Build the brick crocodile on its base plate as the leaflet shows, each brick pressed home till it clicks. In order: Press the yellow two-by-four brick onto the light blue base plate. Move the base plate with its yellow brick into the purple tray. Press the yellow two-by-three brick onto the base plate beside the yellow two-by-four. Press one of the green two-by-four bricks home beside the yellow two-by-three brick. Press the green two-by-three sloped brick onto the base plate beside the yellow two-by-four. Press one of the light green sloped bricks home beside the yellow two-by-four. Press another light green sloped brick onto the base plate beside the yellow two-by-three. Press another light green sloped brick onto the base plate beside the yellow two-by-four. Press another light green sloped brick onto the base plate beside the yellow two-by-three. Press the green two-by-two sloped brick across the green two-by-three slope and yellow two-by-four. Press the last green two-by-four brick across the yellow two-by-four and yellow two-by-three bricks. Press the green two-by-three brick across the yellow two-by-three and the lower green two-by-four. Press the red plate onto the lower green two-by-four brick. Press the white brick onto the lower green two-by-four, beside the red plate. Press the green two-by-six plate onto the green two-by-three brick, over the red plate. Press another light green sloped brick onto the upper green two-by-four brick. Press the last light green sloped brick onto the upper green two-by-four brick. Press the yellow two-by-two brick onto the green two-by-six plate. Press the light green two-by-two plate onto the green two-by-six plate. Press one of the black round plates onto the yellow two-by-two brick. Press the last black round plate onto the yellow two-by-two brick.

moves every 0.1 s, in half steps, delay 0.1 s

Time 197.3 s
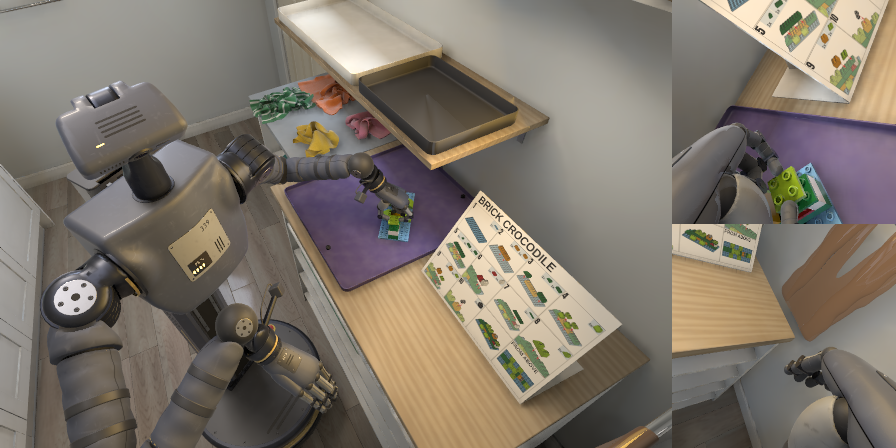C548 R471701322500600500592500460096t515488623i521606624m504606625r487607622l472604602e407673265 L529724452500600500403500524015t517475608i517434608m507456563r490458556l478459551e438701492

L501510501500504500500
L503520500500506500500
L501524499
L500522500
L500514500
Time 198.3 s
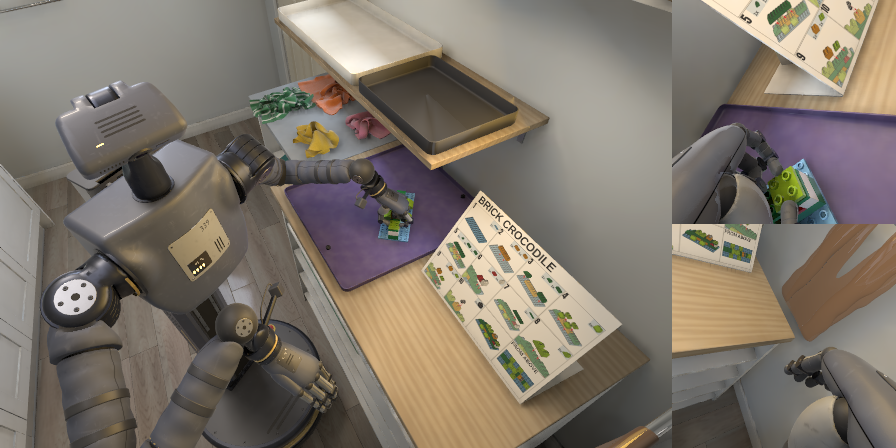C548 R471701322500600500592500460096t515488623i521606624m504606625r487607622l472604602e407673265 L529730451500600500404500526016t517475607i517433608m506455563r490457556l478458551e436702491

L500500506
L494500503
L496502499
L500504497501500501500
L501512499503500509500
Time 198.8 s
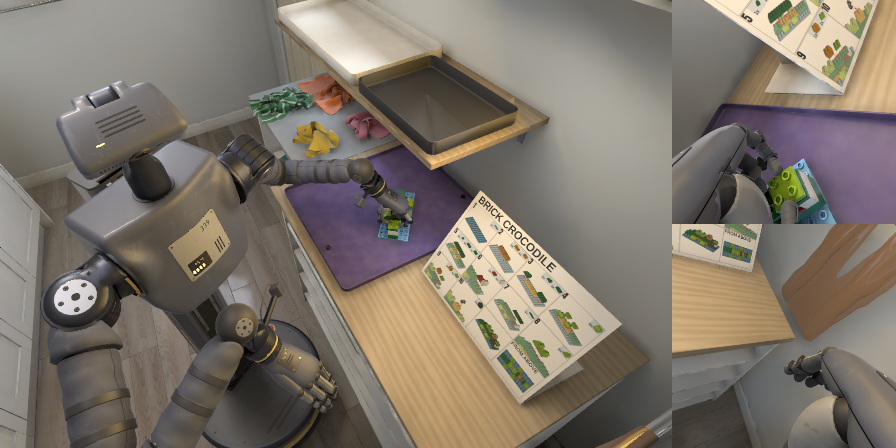C548 R471701322500600500592500460096t515488623i521606624m504606625r487607622l472604602e407673265 L529730452500600501404500526016t517475607i517433608m506455563r490457556l478458551e436702491

L501520499503500514500
L501522499499500501500
L500520500496500484500
L499520501499500496500
L501520501504500513500
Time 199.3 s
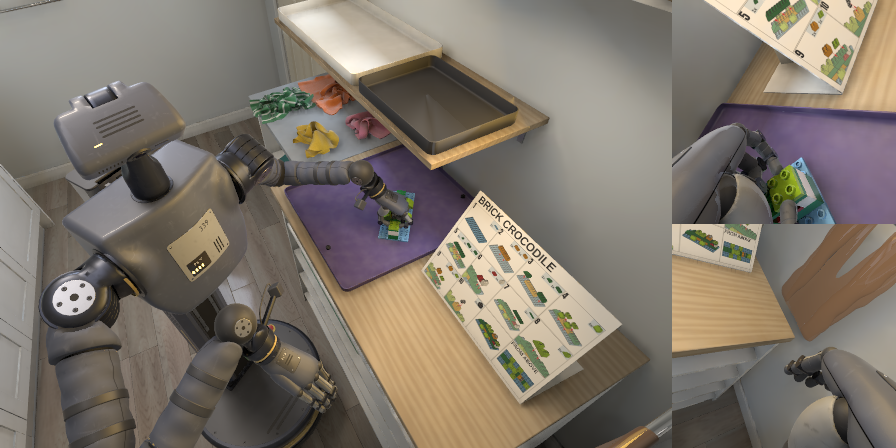C548 R470701322500600500592500460096t515488623i521606624m504606625r487607622l472604602e407673265 L529731452502600500404502526016t517475606i517432608m506455563r490457556l478458551e435702490

L501520501503500509500
L500520500497500497500
L499518501497500494500
hold
hold
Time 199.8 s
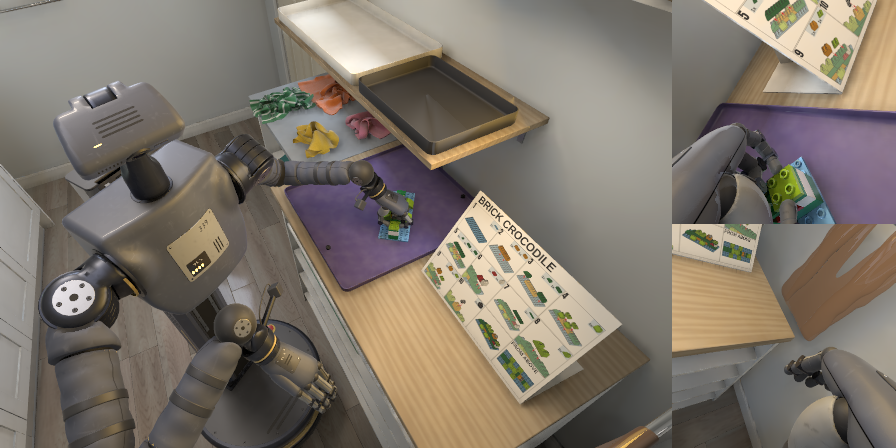C548 R470701322500600500592500460096t515488623i521606624m504606625r487607622l472604602e407673265 L529731452501600500404501526016t517475606i517432607m506455563r490457556l478458551e435702490

L500508500500500503500t501483494i503517492
L500500500t500494498i501507498
L500498500t500501500i500499500
Lt500503500i500498500
L500496500t500504501i500496500
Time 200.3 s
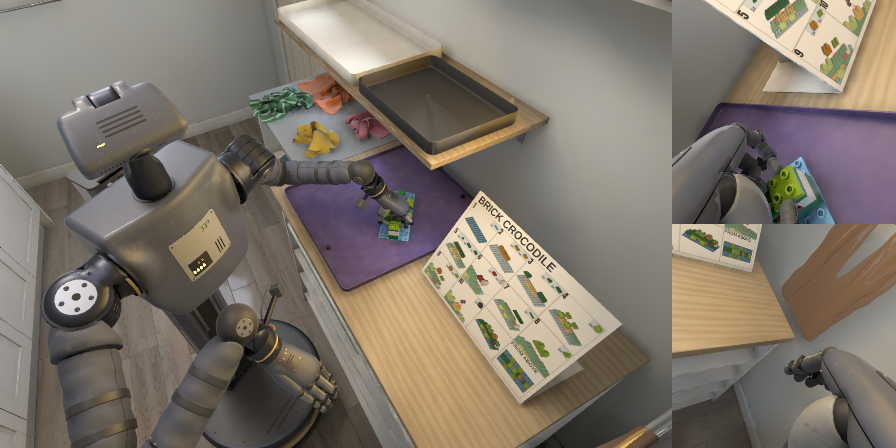C548 R471701322500600500592500460096t515488623i521606624m504606625r487607622l472604602e407673265 L529731452500600500404500526018t517476606i517431608m506455563r490457556l478458551e436702491

L500490500t500505501i500496500
L501470501t499504500i499494500m500501505r500502504l500502504
L504450501500498500500i499496500m500501506r500501503l500501503
L521438510500488500500m500500506r500502507l501502506
L539440523500476500500t499503500i499497500m500500506r500501504
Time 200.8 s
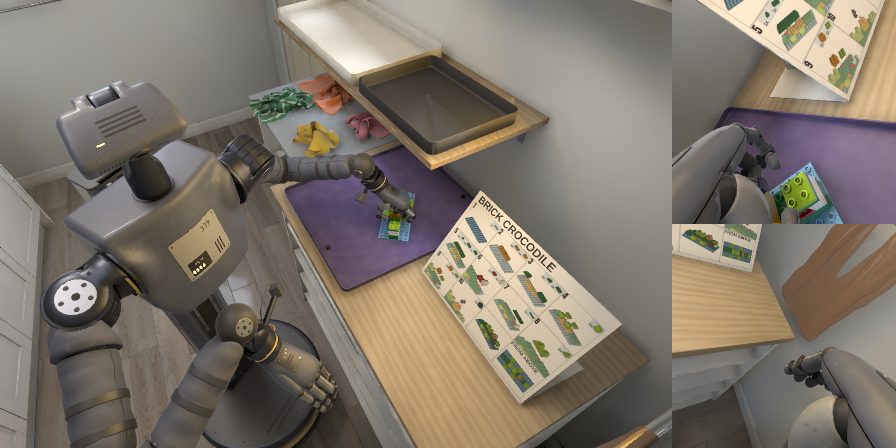C548 R471701322500600500592500460096t515488623i521606624m504606625r487607622l472604602e407673265 L531722453500600500403500523026t516481607i516425608m506456568r490459559l478460554e441700492

L559460534500466500500t499509508i499489511m500501505l500500503
L575484545500462500500t499512515i499488517m500501504r500500502l500500502
L582496549500462500500t499511516r500500502
L580500547500464500500t500507510
L580500547501464499500t502504504i500498502r500500502l501500501
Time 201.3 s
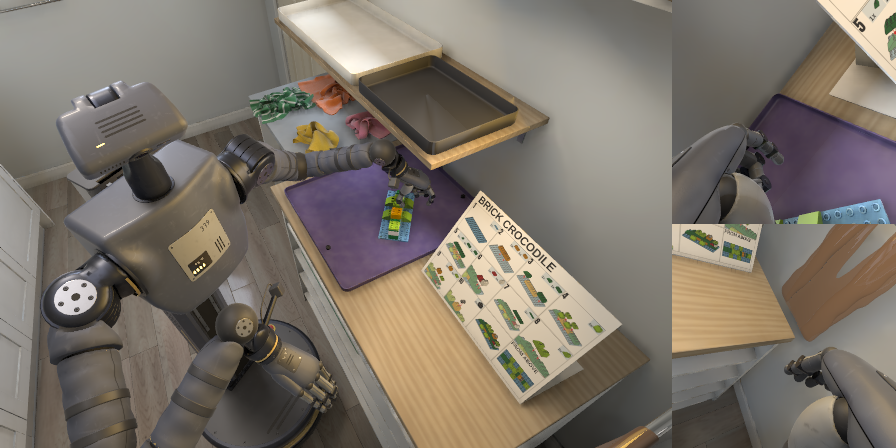C548 R471701322500600500592500460096t515488623i521606624m504606625r487607622l472604602e407673265 L548716463499600500400499493045t515494622i515412624m506457574r490460564l478460558e454698492

L580500547501462499500t500501501r500500502
L580500547501462499500l501500501
L582500549501462499500
L582502549501462499500
L580506547501462499500t500501500
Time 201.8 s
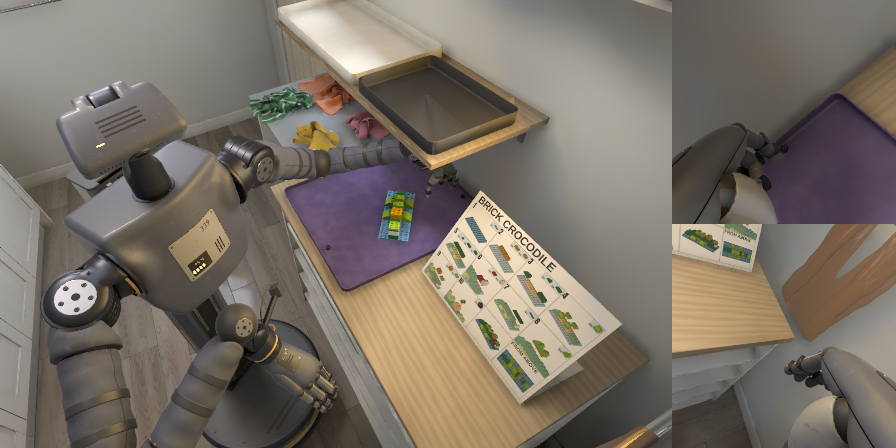C548 R471701322500600500592500460096t515488623i521606624m504606625r487607622l472604602e407673265 L572716477499600500410499456048t515496624i515410625m506457574r490460566l479461559e475692487

L575522542501464499500
L565538537501464499500
L541548522501472499500
L518544507503480497500
L504526501
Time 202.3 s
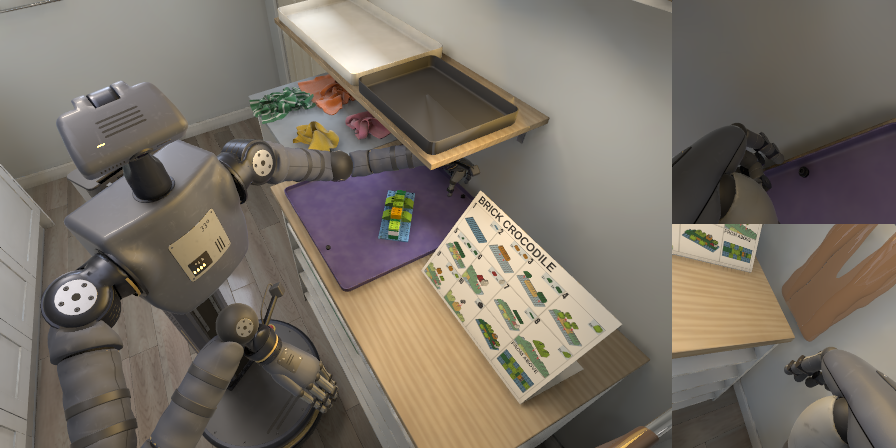C548 R471701322500600500592500460096t515488623i521606624m504606625r487607622l472604602e407673265 L585724485499600500425499434048t515497624i515410625m506457574r490460566l479461559e487689479

hold
L499500499500500500500
hold
L500506500
L501528499503500497500
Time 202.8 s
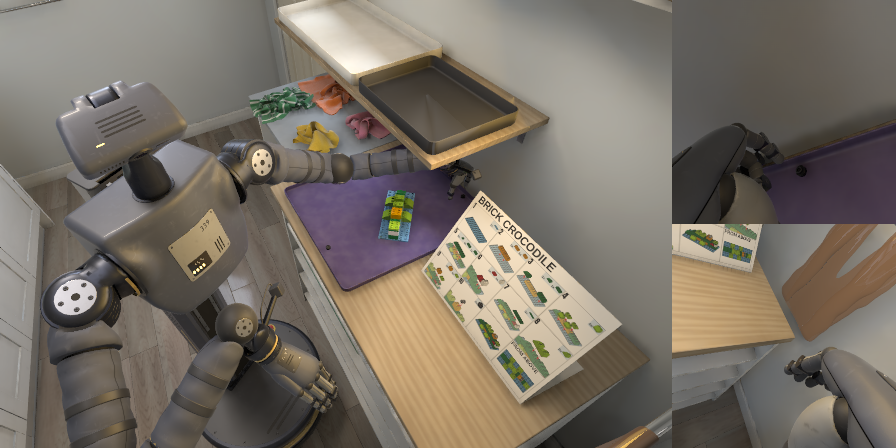C548 R471701322500600500592500460096t515488623i521606624m504606625r487607622l472604602e407673265 L586727485500600500427500432048t515497624i515410625m506457574r490460566l479461559e488690477

L501548499506500494500
L501548499
L500534500501500496500
L500522500
L499518499500500500500
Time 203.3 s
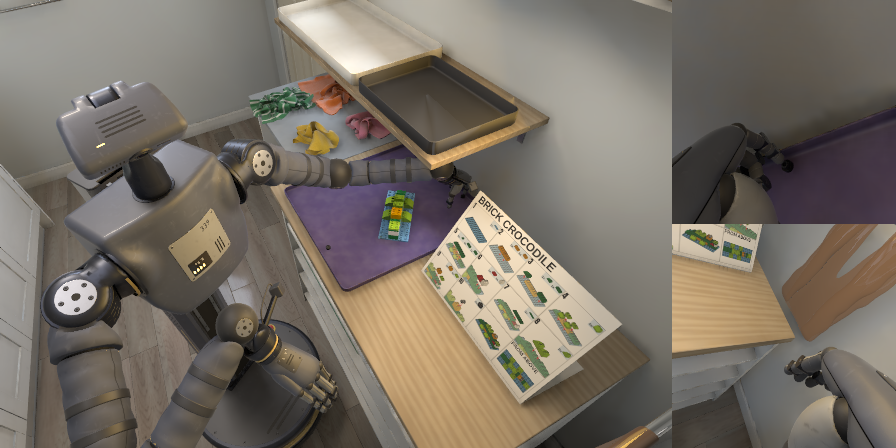C548 R471701322500600500592500460096t515488623i521606624m504606625r487607622l472604602e407673265 L586737485503600503427504432048t515497624i515410625m506457574r490460566l479461559e486694475

L500510500
hold
L497504500
L496504499
L496502499e496496507
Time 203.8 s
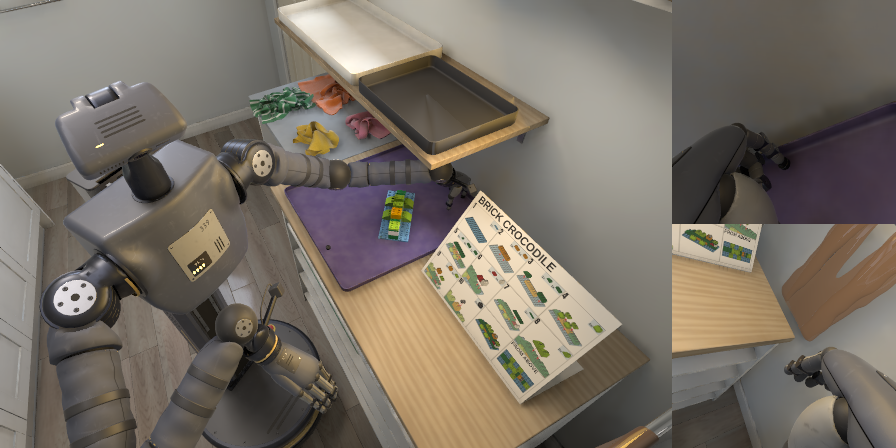C548 R471701322500600500592500460096t515488623i521606624m504606625r487607622l472604602e407673265 L586738485503600503427505432049t515497624i515409625m506457574r490460566l479461559e485695475

L494502497
L492502497
L489502494
L480502491
L472502486i501502500
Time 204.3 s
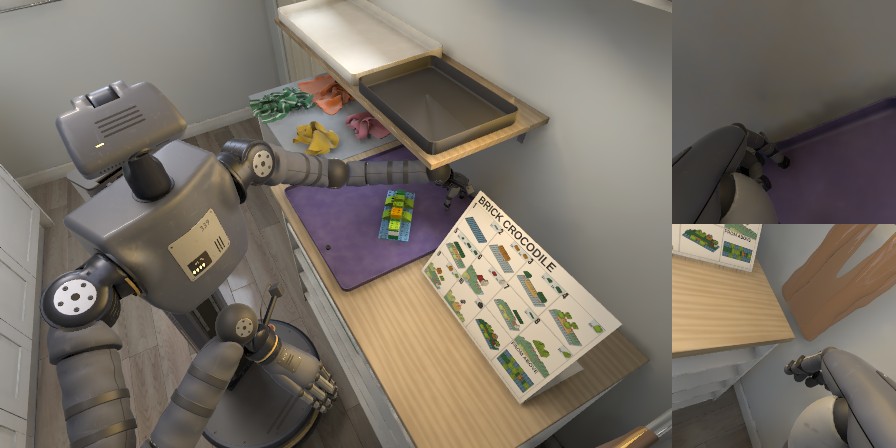C548 R471701322500600500592500460096t515488623i521606624m504606625r487607622l472604602e407673265 L583738484503600503427504432049t515497624i515408625m506457574r490460566l479461559e483695477

L468502484
L468502484i501503500
L468502484i500503500
L469502486
L473502487
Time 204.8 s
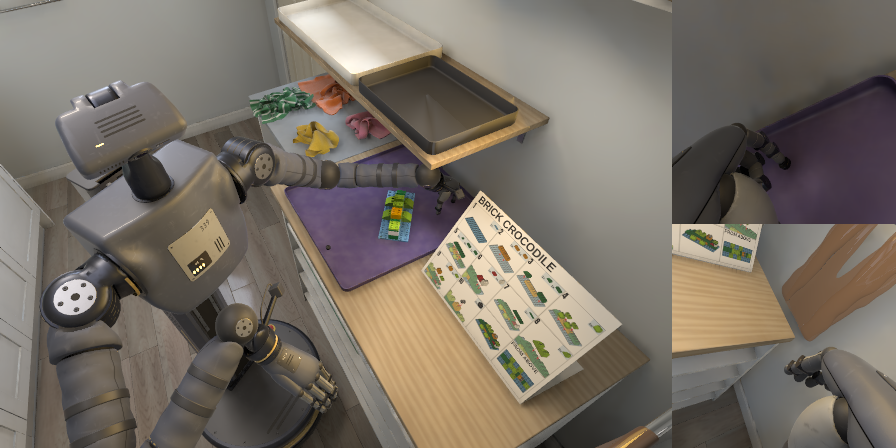C548 R471701322500600500592500460096t515488623i521606624m504606625r487607622l472604602e407673265 L575738480503600503427505432048t515497625i516410625m506457574r490460566l479461559e476698480

L480500491
L490494496i499501501
L496486499t500499499i499503497
L500476500t501493493i501511482
L503470503t501488484
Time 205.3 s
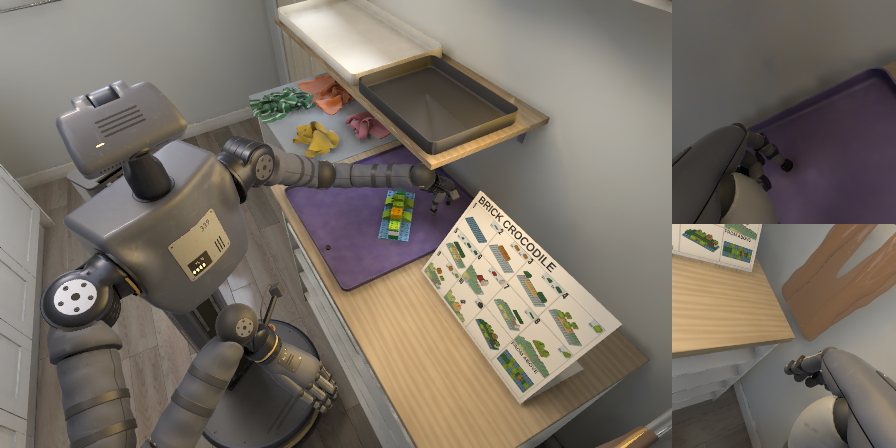C548 R471701322500600500592500460096t515488623i521606624m504606625r487607622l472604602e407673265 L572736478503600503427504432046t515496624i515414624m506457574r490460566l479461559e474699481

L515476516499506501500t500490484i501508487
L529488530497510503500t500491488i501509496
L539494537496512504500t501490495i501511500
L538494536497512503500t501490498i501505500
L522494523499508501500t500497499i500504500
